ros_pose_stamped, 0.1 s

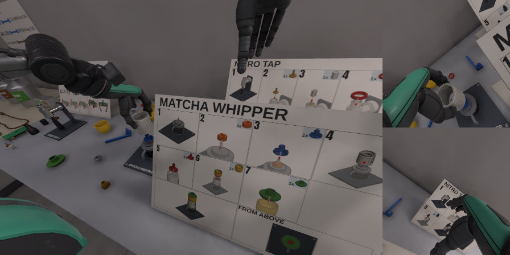R 512 44 1132, 0 0 -100, 100 0 0, 96, tips 15 -12 123, 21 106 124, 4 106 125, -13 107 122, -28 104 102. L 429 320 983, 2 1 -100, -100 -1 -2, 47, tips 15 -16 124, 24 -78 126, 6 -78 125, -10 -43 56, -22 -42 51. Base. Head 22 27. Camera 191 34 1204, 69 33 -64, 36 -93 -9
right_pose: {position: {x: 0.5119, y: 0.0440, z: 1.1317}, orientation: {x: -0.707, y: -0.707, z: 0.000, w: 0.001}}
right_gripper: {position: 0.0960}
right_thumb: {thumb_x: 0.0149, thumb_y: -0.0119, thumb_z: 0.1231}
right_index: {index_x: 0.0211, index_y: 0.1056, index_z: 0.1242}
right_middle: {middle_x: 0.0039, middle_y: 0.1062, middle_z: 0.1253}
right_ring: {ring_x: -0.0126, ring_y: 0.1067, ring_z: 0.1216}
right_little: {little_x: -0.0282, little_y: 0.1043, little_z: 0.1022}
left_pose: {position: {x: 0.4288, y: 0.3196, z: 0.9831}, orientation: {x: -0.710, y: 0.704, z: -0.004, w: 0.009}}
left_gripper: {position: 0.0470}
left_thumb: {thumb_x: 0.0149, thumb_y: -0.0157, thumb_z: 0.1243}
left_index: {index_x: 0.0236, index_y: -0.0778, index_z: 0.1256}
left_middle: {middle_x: 0.0057, middle_y: -0.0776, middle_z: 0.1253}
left_ring: {ring_x: -0.0098, ring_y: -0.0425, ring_z: 0.0559}
left_little: {little_x: -0.0222, little_y: -0.0421, little_z: 0.0508}
base: {forward: 0.0000, left: 0.0000, turn_left: 0.000}
head: {pan: 0.383, tilt: 0.470}

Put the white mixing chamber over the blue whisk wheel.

right_pose: {position: {x: 0.5129, y: 0.0447, z: 1.1310}, orientation: {x: -0.707, y: -0.707, z: 0.000, w: 0.000}}
left_pose: {position: {x: 0.4261, y: 0.3206, z: 0.9765}, orientation: {x: -0.712, y: 0.702, z: -0.001, w: 0.006}}
left_gripper: {position: 0.0323}
left_thumb: {thumb_x: 0.0172, thumb_y: -0.0443, thumb_z: 0.1181}
left_index: {index_x: 0.0219, index_y: -0.0631, index_z: 0.1233}
left_middle: {middle_x: 0.0060, middle_y: -0.0617, middle_z: 0.1212}
left_ring: {ring_x: -0.0099, ring_y: -0.0420, ring_z: 0.0564}
left_little: {little_x: -0.0219, little_y: -0.0421, little_z: 0.0508}
base: {forward: -0.0001, left: 0.0001, turn_left: 0.000}
